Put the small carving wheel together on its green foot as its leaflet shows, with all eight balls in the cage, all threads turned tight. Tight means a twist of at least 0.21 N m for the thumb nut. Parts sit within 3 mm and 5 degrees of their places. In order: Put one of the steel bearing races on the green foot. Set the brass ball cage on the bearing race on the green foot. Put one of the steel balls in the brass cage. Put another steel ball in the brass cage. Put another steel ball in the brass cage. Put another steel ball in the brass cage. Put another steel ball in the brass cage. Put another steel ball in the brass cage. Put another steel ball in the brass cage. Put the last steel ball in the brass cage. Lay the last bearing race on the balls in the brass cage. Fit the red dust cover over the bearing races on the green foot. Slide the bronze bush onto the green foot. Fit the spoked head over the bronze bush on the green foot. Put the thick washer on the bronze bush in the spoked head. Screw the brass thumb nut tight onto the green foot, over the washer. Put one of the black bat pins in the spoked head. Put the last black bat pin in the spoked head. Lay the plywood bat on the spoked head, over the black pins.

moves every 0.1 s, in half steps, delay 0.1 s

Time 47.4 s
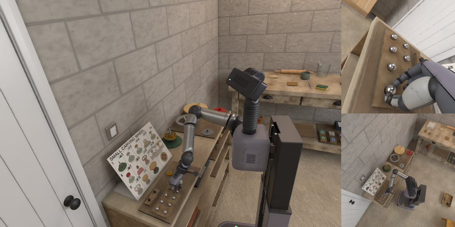C528 R483738460500600499416500446008t513525605i512555606m505537562r492534555e522654534

R504504498i501492500
Rt501504499i501494498
Rt501508498i502491497m500500498r500500498
Ri501493497m500500497
R504502500t500509498i501492497r500500497
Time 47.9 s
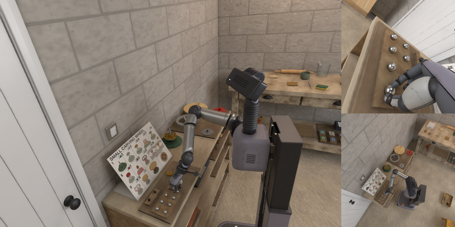C528 R483738460500600500416500446007t513525604i513552606m505537561r492534555e522654534

R503488501500502500500m500500497
R502470505500506500500i501492498r500500498
R500448524500514500500t501507499i501493499m500500497r500500498
R501438550502522499500t501506499i501494499r500501498
R500444581502528499500m500500499
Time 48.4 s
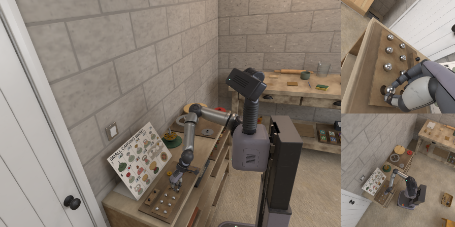C528 R483732463500600500413500451006t512525605i513552606m506537557r492534551e525649537

R500456606500530500500m500500501
R498466622500530500500
R500470625500530500500e576492575
R499470623500530500500
R499472623502530499500
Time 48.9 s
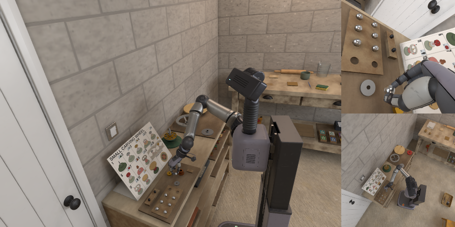C528 R482723488500600500404500472006t513525605i513552606m506537557r492535550e540644554

R497470624502530499500
R497470624502530499500
R497470624500530500500
R499472623500530500500
R499472623500530500500
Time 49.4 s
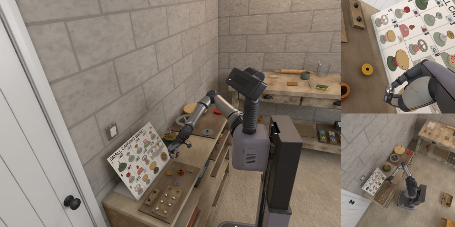C528 R481717516500600500400500495006t513525605i513552606m506537557r492535550e558644565

R497470624502530499500e565520527
R497470624502530499500
R497470624502530499500t501507498i501493498
R497470624502530499500i501494498m500500499
R497470624502530499500i501493498
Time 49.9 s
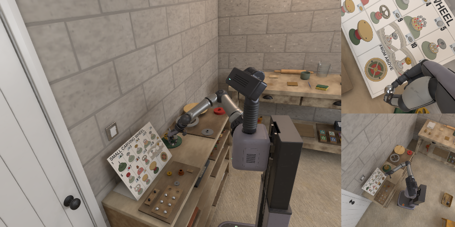C528 R480711541500600500401500515006t513525605i513552606m506537557r492535550e569648569

R499470623502530499500t501508498
R499470623501530502500i501492498m500500499
R499470623501530502500r500501499
R497470624500530500500e503506501
R497470624502532499500
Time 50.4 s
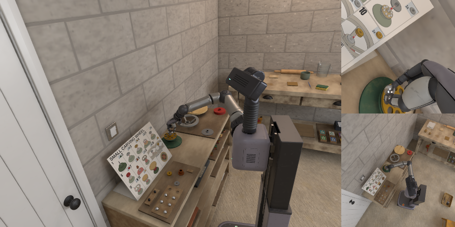C528 R479704572500600500408500540006t513526605i513552606m506537556r492535549e575650571

R496480622502532499500
R498512606502536499500
R498550587503538501500
R500586553503536501500
R500602524503530501500
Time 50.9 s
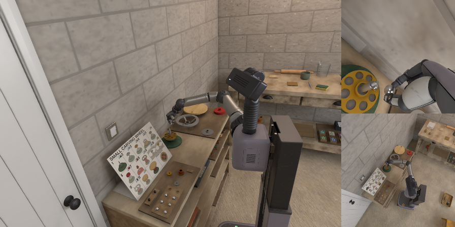C528 R478707596500600500422500563006t513526605i513552606m506537556r492536549e569650570

R500592504500522500500
R501570497500514500500e475518498
R500540496500508500500e485516500
R500518496t501506498i501494498
Rr500499501
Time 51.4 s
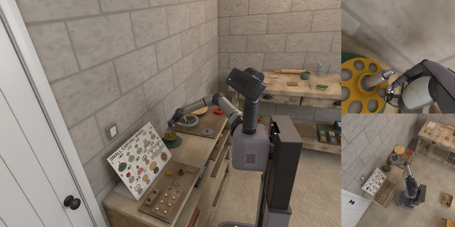C528 R478723598501600500431501573006t513526605i513552606m506537556r492536549e564653569

R501498497501500502500m500500501
Rt500506499
hold
hold
R501502497
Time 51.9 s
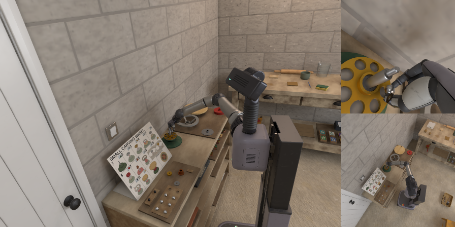C528 R478724598500600500431500573007t513525605i513552606m506537556r492535550e564653569

R502508499
R502514499
R500518500
R499512498
hold
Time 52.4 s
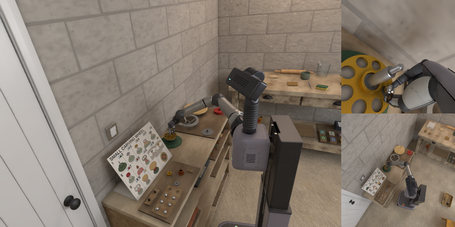C528 R478726598500600500431500573006t513525605i513552606m506537557r492535550e564654569

hold
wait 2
Rt500505499i500496499
R501494497t500502500i500499500
R501478497t500499500i500501500
R502456499500498500500t500498500i500502500
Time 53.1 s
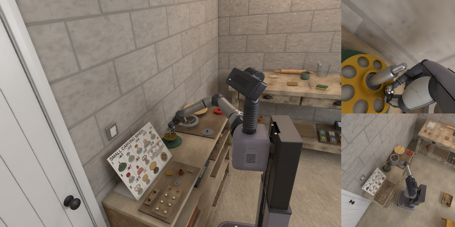C528 R478726598500600500431500573008t513524605i513553606m506537557r492535550e564653569

R501422497500496500500t500497500i500503500
R502396495500494500500t500492500i500508500m500500502r500500502
R500378485500492500500t500494500r500499503
R498378470500492500500t500497499r500499504
R494412433500492500500m500499504e516478497
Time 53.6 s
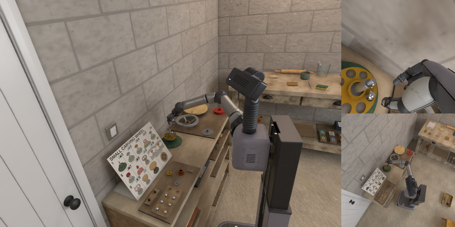C528 R478707597499600500429500570018t512518605i513560606m506537558r492534552e568649569

R491456399499492498500r500500502e507484497
R489496373499492498500e496488495
R488514367500492500500r500500501
R487524365500492500500
R489528364500492500500
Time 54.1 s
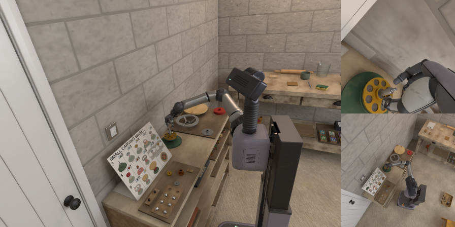C528 R476701574500600500424500565018t512518604i513561606m506536562r492534555e569645568

R489530364500492500500
R487528365500494500500e445480475
R487528365500494500500
R487528365499492498500
R489528364497492499500
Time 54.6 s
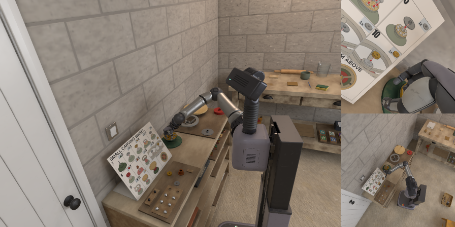C528 R474707545500600501421499562018t512518604i513561606m506536562r492534555e558640563

R489528364498492501500e424488449
R489528364500492500500e422494443
R487528365500492500500e420498435
R487526365500492500500e420498426
R487526365498494501500e422504421
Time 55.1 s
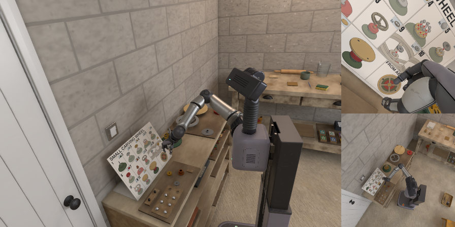C528 R471714515500600500418500557018t512518604i513561606m506536562r492534555e541637551

R489526364498494501500e427510417
R489528364500492500500e431516411
R489528364500492500500e435522406
R489528364500492500500e442526401
R489528364498492501500e450530400
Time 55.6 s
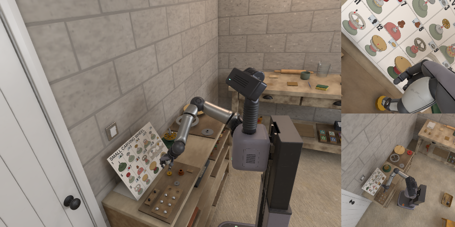C528 R469720485500600501415500552018t512518604i513561606m506536562r492534555e525639531

R488530367498492501500e457534396
R490538377499492503500e464542402
R491550392501494502500e472548409
R495558427500494500500e479550435
R498556461
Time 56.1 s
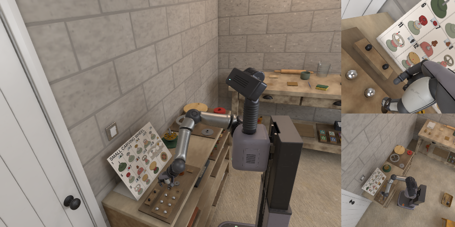C528 R467729458500600501412500548018t512518604i513561606m506536562r492534555e516647509

R501538488
hold
hold
hold
hold
R501508502501498502500t500503500i500494499
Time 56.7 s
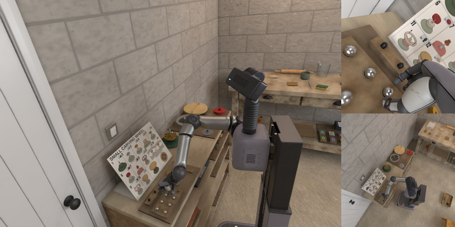C528 R467735455500600500412500547018t512518604i513561606m506536562r492534555e515653504

R503516501t500504500i500493499
R503516501
Rt500503500i500496500
R502502499498500501500t500503500i500496500
Rt500503500
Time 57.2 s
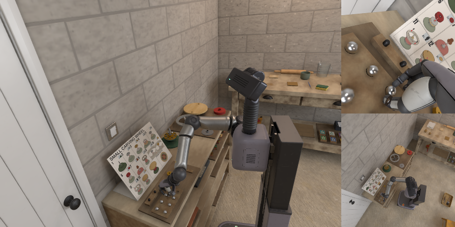C528 R467738455500600500411499546009t513523604i513553605m506536562r492534555e514654503

Rt500503500i500496500
Rt500504500i499500500
Rt500502500i500496499
Rt500505499i501493498m500500498r500500498
Rm500500497
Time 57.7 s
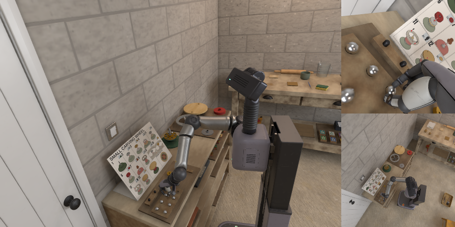C528 R467738455499600500411500546007t513525605i513553606m506536562r492534555e514654504

Rt500506498i501492498r500500497
Rm500500497
R502498499r500500498
R503484501500502500500m500500497r500500498
R503466507500506500500
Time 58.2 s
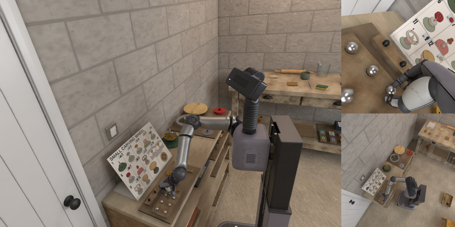C528 R467738455499600500411500546006t513525604i513552605m506537558r492534552e514654504

R511448530500512500500
R522442558500518500500t501507499m500501499r500501499e515458552
R532452591500522500500e521458576
R538468612500524500500e527462589
R542480626502524499500e533466593
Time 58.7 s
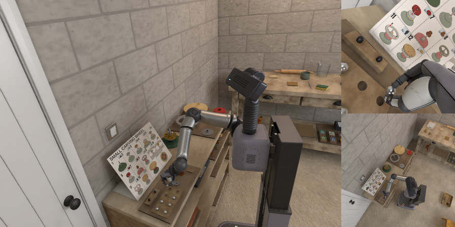C528 R471728467499600499417500556007t513524605i513551605m506537555r492535550e517646512

R541484629501524497500e540470594
R539484629501526497500r500501499e547474593
R535484629500526500500e552480591
R531484631500524500500e559482587
R529484632502524499500e565486585
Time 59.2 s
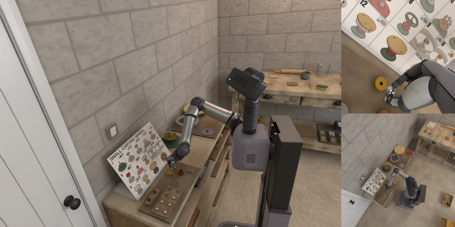C528 R479724499499600499430500572007t513525605i513551605m506537555r492536549e528639537

R527484631501524497500e567494579
R524486630502524499500
R520486631502524499500
R517484633502524499500
R514484632500526500500e572510557
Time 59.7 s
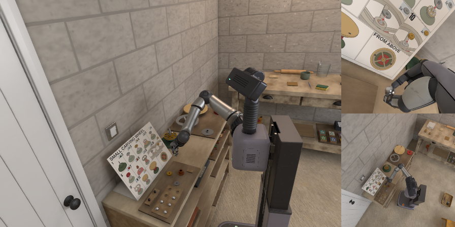C528 R483721526500600500443500582007t513525605i513551605m506537555r492536549e541638551

R511484631500526500500e570516552
R508486633500524500500
R505484632502524499500
R503484633502524499500
R499484632502524499500e534518522
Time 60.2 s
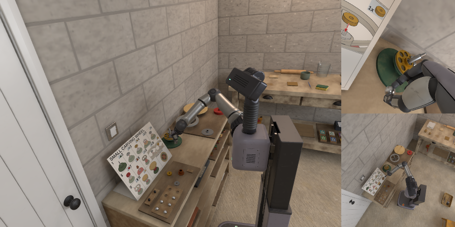C528 R484718556500600499459501591007t513525605i513551605m506537555r492536549e555640562

R497484633503524501500
R494488632502524499500
R494500626502526499500
R493516611502526499500
R496534574501520502500
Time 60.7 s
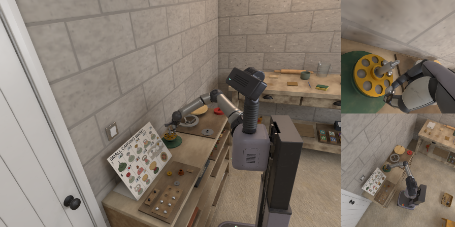C528 R483717585501600499478501597007t513525605i513551605m506537555r492536549e559644565

R498544538501514502500
R501534511
hold
hold
hold
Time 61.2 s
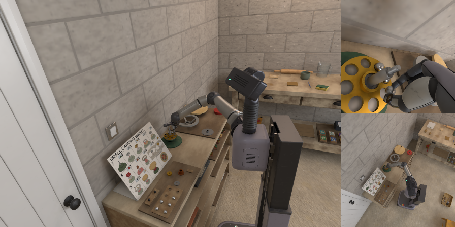C528 R482724593500600499486501599007t513525605i513551605m506537555r492536549e555647564

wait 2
R501504497
R502510499e499510503
R502516499e495514502
R500518500e496512502
R499512498
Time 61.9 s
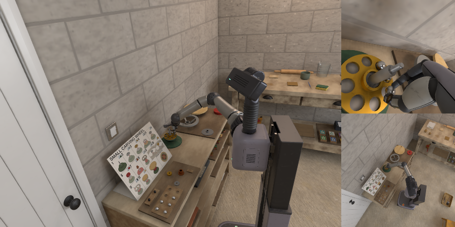C528 R483725593500600500486500599007t513525605i513551605m506537555r492536549e555648565

hold
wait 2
Rt501505499i501496499
R501496497t500502500i500499500
R500480496500496500500t500499500i500501500
R502460490500490500500t500498500i500502500
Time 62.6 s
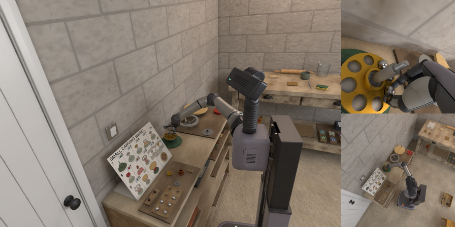C528 R482727593500600500486500599008t513524605i513552606m506537555r492536549e554649565

R505440467500482500500t500497500i500503500
R509434439500474500500t500494500i500508500m500500501r500499501
R513454408502470499500m500500502r500499504e541480508
R514480386502470499500t500497500r500499504e528486505
R515500373500472500500m499500505r500499504e513492500
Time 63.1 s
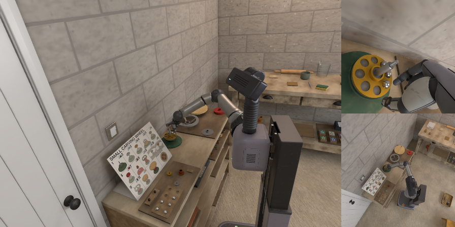C528 R484716579500600500467500594018t512518605i513560606m506537557r492535552e562644566

R515506368500472500500r500499503e500488496
R514508366500472500500m500499504e490486492
R512508367499472498500m500500501e476484487
R508510369497472499500m500500501
R507510370497472499500m500500501
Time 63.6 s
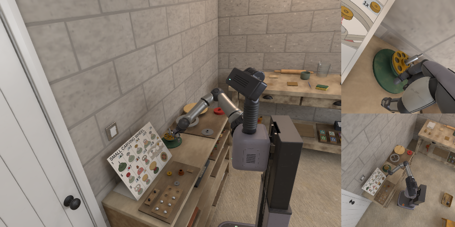C528 R487718553500600501450499586018t512518605i513561606m505537561r492534555e561642565

R504510369498472501500
R503510367500472500500
R499510367500472500500e430486453
R497510367499472498500e428492447
R495510368499472498500e427496441
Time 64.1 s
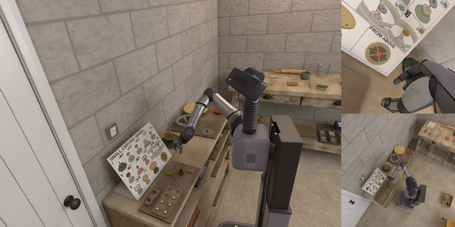C528 R488720524500600501432499574018t512518605i513561606m505537562r492534555e548637556

R492510367498472501500e427498432
R489510369498472501500e429500427
R486510368498472501500e431504421
R484510369500472500500e436508417
R482510368500472500500e440516415
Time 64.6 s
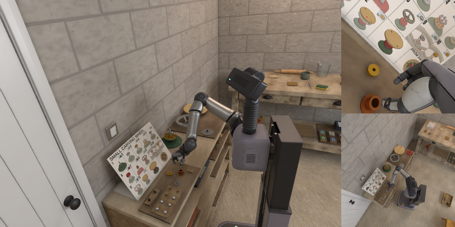C528 R486723495500600500418500558018t512518605i513561606m505537562r492534555e532636541

R480510369500472500500
R478510369498472501500
R476510370498472501500
R473512374498472501500
R476526384500472500500e470536419
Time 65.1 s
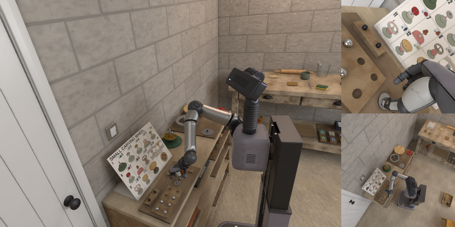C528 R482725466500600500408500539018t512518605i513561606m505537562r492534555e521640521

R477540401500472500500e473546431
R485550434500478500500
R491550467498484501500
R498536490
hold
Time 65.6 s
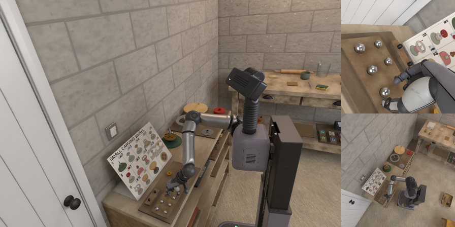C528 R478734449501600500403500523018t512518605i513561606m505537562r492534555e516648506

hold
hold
R503510501t500506500i499495500
R501518502501498502500t500507500
R501516502i500494500
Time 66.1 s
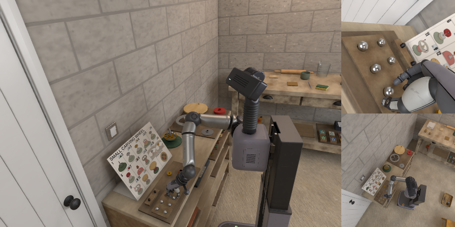C528 R478736449500600500402500522014t513520605i512558606m505537562r492534555e515650506

Rt500505500i501493500
R503502501500500500500t500506500i501493500
Rt500506500i501493500
R500504500t500504499i500496499
R500504500t500508497i501492497m500500498r500500499
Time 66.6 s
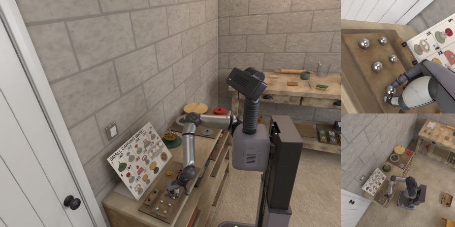C528 R478738450499600500402499521007t512525606i513552607m505537562r492534555e515651506

Rt501509497i501491497m500500497r500500498
Rt501510497i502490497r500500497
Rm500500497
Rr500500498
hold
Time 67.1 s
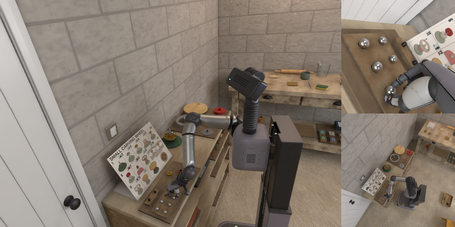C528 R478738450499600500402499521006t512525605i513552606m505537559r492534552e515651506

R502500499m500500497r500501498
R502486499500502500500
R501470506499504498500
R499450527499510498500m500500499r500501499
R498440554499516498500e517462552
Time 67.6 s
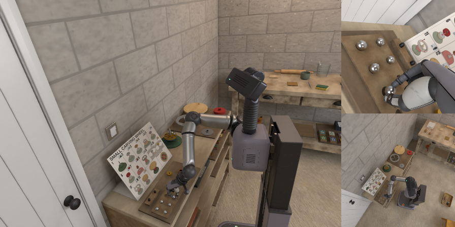C528 R478735450500600500403500523006t512525605i513552606m506537556r492535550e515649506

R494446584499520498500e522464573
R492462609498520496500
R492472622498520496500
R492476627498520496500
R492476627499520498500e546482591
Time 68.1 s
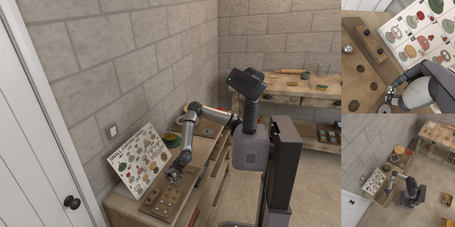C528 R476725474502600498408503538006t512525605i514552606m506537555r492535549e522640526

R494476626498522496500e551486589
R494478626498522496500e553492583
R493476624498522496500e557494577
R494478626499520498500
R491476625499520498500
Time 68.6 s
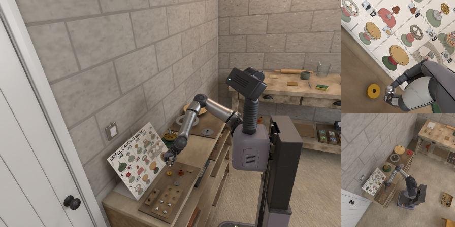C528 R473720503504600496415505552006t512525605i514552606m506537555r492535549e534639544

R492476627499520498500
R493476624498522496500
R493476624498522496500e553510548
R493478624499520498500
R492478627499520498500
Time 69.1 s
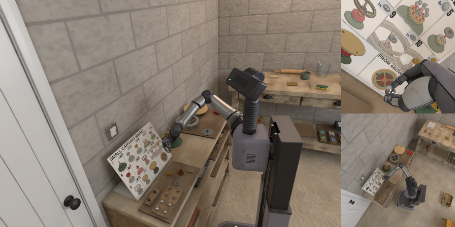C528 R471715531505600493425508565006t512525605i514552606m506537555r492535549e546640556

R492476627499520498500
R491476625498522496500t502509498
R493476624499522498500e524514520
R493476624499520498500e519518518
R494476626499520498500e510518513
